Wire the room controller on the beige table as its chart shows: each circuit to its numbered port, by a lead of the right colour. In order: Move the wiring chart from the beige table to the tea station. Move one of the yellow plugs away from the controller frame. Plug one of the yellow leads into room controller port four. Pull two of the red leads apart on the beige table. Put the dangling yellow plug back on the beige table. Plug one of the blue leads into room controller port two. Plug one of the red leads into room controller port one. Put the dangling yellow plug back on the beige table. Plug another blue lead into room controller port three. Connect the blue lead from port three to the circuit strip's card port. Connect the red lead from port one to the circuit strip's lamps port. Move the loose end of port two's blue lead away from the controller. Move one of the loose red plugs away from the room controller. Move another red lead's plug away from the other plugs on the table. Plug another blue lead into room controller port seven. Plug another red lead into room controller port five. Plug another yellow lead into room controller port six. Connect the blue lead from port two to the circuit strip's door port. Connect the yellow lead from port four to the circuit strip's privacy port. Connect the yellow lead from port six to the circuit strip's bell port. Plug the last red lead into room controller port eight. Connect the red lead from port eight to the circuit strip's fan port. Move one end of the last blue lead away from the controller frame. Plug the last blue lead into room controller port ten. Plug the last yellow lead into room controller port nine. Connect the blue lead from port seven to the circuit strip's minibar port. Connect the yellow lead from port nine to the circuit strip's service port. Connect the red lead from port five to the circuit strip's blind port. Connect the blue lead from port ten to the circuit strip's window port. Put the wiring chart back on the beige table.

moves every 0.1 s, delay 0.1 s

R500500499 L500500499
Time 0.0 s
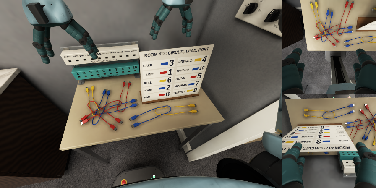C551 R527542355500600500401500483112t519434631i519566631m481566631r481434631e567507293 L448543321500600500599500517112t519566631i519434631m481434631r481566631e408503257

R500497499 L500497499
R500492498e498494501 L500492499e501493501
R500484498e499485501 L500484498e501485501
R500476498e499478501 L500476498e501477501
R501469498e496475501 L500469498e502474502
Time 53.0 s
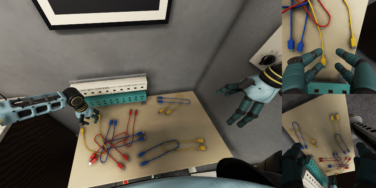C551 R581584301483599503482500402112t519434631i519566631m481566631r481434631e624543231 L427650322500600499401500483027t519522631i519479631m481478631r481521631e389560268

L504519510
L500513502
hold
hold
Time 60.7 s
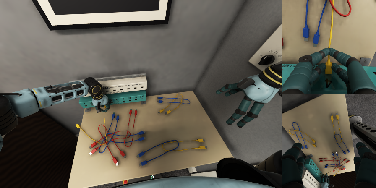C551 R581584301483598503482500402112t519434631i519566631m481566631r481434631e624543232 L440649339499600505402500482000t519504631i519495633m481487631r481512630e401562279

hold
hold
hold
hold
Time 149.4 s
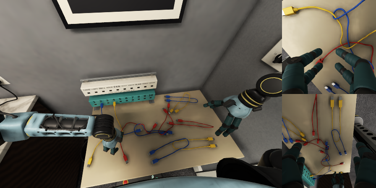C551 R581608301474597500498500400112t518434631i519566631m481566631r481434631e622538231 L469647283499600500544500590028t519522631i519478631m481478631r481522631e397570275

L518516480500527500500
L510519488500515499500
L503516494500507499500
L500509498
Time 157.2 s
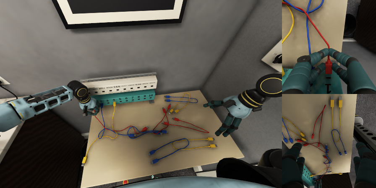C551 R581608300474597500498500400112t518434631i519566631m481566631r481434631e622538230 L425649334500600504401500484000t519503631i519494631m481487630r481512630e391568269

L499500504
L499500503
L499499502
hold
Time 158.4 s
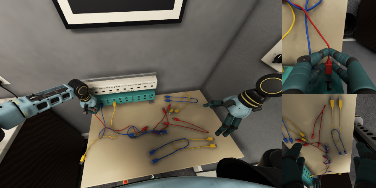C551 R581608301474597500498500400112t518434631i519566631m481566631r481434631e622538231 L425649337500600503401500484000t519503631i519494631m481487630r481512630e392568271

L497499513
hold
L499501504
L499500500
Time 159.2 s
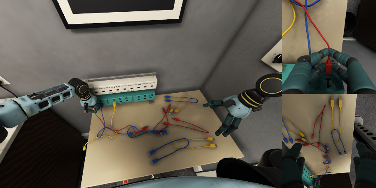C551 R581608301474597500498500400112t518434631i519566631m481566631r481434631e623538231 L424649338500600504401500484000t519503631i519494631m481487630r481512630e393568271

hold
L500500499
hold
hold
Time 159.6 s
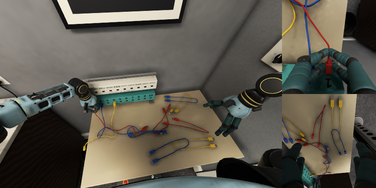C551 R581608301474597500498500400112t518434631i519566631m481566631r481434631e623538231 L424649338500600504401500484000t519503631i519494631m481487630r481512630e393568271

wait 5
Li500539469r500463474
Lt500480487i500532477m500531481r500469481
L499499500t500498496i500510492m500513494r500487494
Lt500515500i500489499m500495500r500505500
Lt500518501i500484500m500492501r500509501
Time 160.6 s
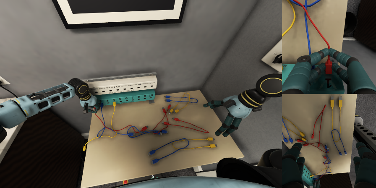C551 R581608300474597500498500400112t518434631i519566631m481566631r481434631e623538231 L424649338500600504401500484000t519506630i519494630m481486630r481513630e393568271

Lt500516501i500482501m500491501r500510501
L500500500t500507501i500489501
Lt500501500i500496500m500498500r500503500
Li500501500
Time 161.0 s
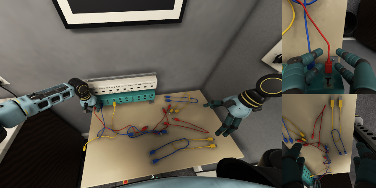C551 R581608300474597500498500400112t518434631i519566631m481566631r481434631e623538230 L424649338500600504401500484029t519522631i519477631m481478631r481522631e393568271

Li500501500r500499500
L499498498
L500494494
L501490488
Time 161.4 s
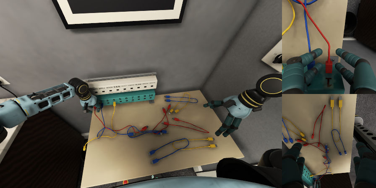C551 R581608300474597500498500400112t518434631i519566631m481566631r481434631e622538230 L424648338500600504401500484027t519522631i519478631m481478631r481522631e392568270

L502484476500501500500
L503480463499503500500
L499483453499512500500
L492491448499523500500
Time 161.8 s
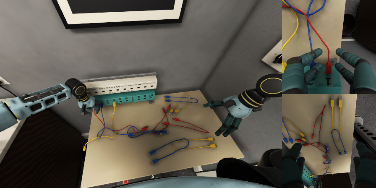C551 R581608300474597500498500400112t518434631i519566631m481566631r481434631e622538230 L425643329499600504401500486027t519522631i519478631m481478631r481522631e385565263

L486500447498533500500
L482507447498538500500
L480510448497541500500
L479512448497543501500
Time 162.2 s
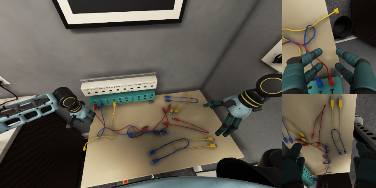C551 R581608301474597500498500400112t518434631i519566631m481566631r481434631e623538231 L421643312500600503403500524027t519522631i519478631m481478631r481522631e377563249

L480515449498543501500
L481519451498543501500
L483525455498539501500
L485530460498535501500
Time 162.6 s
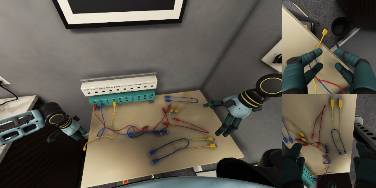C551 R581608301474597500498500400112t518434631i519566631m481566631r481434631e623538231 L414649295500600501427500569027t519522631i519478631m481478631r481522631e373562236

L490530472499525501500
L494527484e500501500
L497518494500505500500e501501505
L499509498
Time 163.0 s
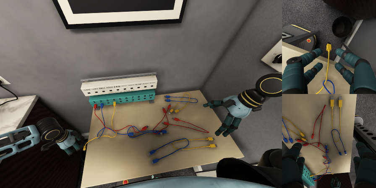C551 R581608301474597500498500400112t518434631i519566631m481566631r481434631e623538231 L410659286500600500449500586027t519522631i519478631m481478631r481522631e373563234

hold
hold
hold
L498507499502505497500
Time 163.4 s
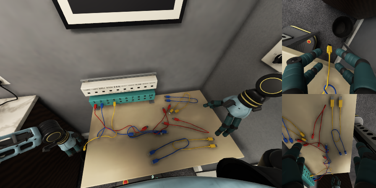C551 R581608301474597500498500400112t518434631i519566631m481566631r481434631e623538231 L410660286500600499449501586027t519522631i519478631m481478631r481522631e373563234

L496515500503510493500
L493524499505515489500
L492529499506518487500
L492531499506518487500
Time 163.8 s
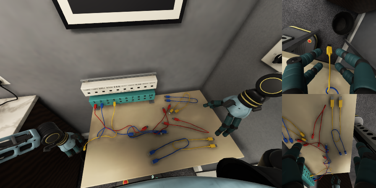C551 R581608301474597500498500400112t518434631i519566631m481566631r481434631e623538231 L409666286509600502460502592027t519522631i519478631m481478631r481522631e373564233

L492530499506517488500
L495526500505511492500
L497521500503506495500
L500516500
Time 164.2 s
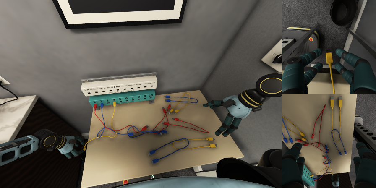C551 R581608301474597500498500400112t518434631i519566631m481566631r481434631e623538231 L407676286523597505477500597027t519522631i519478631m481478631r481522631e374567235

L501513499
L501508499
hold
hold
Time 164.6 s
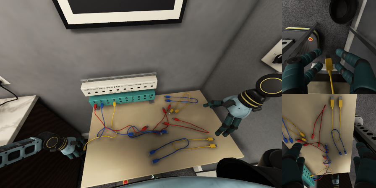C551 R581608301474597500498500400112t518434631i519566631m481566631r481434631e623538231 L407680286524597505478500598027t519522631i519478631m481478631r481522631e375569237

hold
Lt500495500i500504500m500505500r500494500
L500500500
Lt500495500i500504500m500505500r500494500
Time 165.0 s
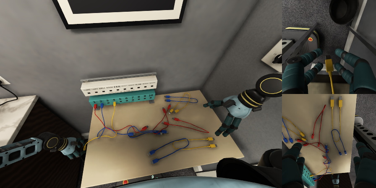C551 R581608301474597500498500400112t518434631i519566631m481566631r481434631e623538231 L407680286524597505478500598021t519518631i519481631m481481631r481518631e375569237

Lt500495500i500504500m500505500r500494500
Lt500495500i500504500m500505500r500494500
Lt500495500i500504500m500505500r500494500
Lt500495500i500504501m500500499r500500499
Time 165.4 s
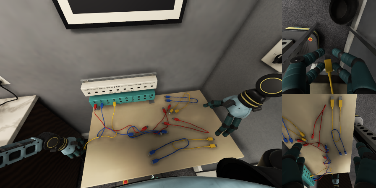C551 R581608301474597500498500400112t518434631i519566631m481566631r481434631e623538231 L407681286524597505478500598011t519512631i519485631m481484632r481514632e375569237

Lt500495500i500504500m500500499r500500499
Lt500495500i500505500
Lt500495500i500506500
Li500505500
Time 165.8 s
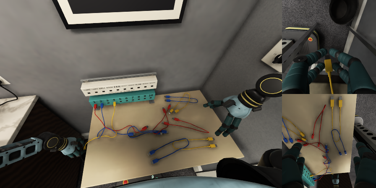C551 R581608301474597500498500400112t518434631i519566631m481566631r481434631e623538231 L407681286524597505478500598000t519506631i519490631m481483631r481514631e375569237

Li500505500
Lt500496498i500506497m500506498r500493498
L500498499t500494497i500508496m500509497r500490497
L501492499500499502500t500496498i500504497m500505498r500494498
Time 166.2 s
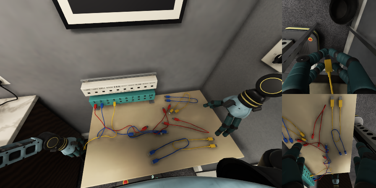C551 R581608301474597500498500400112t518434631i519566631m481566631r481434631e623538231 L407680286524597505478500598000t519505631i519492631m481484631r481513631e375569237

L501484498500498503500i500504498
L501473497499496506500
L502465495498494507500m500505499
L506461489497490509500
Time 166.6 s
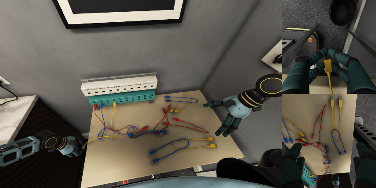C551 R581608301474597500498500400112t518434631i519566631m481566631r481434631e623538231 L408673285518598505474500597000t519504631i519492631m481484631r481513631e373566233

L512461484496485510500t500498499i500504498
L519463476495478511500
L525466470493473511500
L530472469493469510500
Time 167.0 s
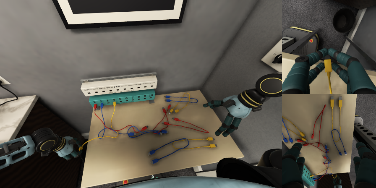C551 R581608301474597500498500400112t518434631i519566631m481566631r481434631e623538231 L413660278504600502453500588000t519505631i519492631m481484631r481513631e372562227

L534479472492466509500
L538488477491464506500
L541494481491463504500e506512534
L543498484491462503500
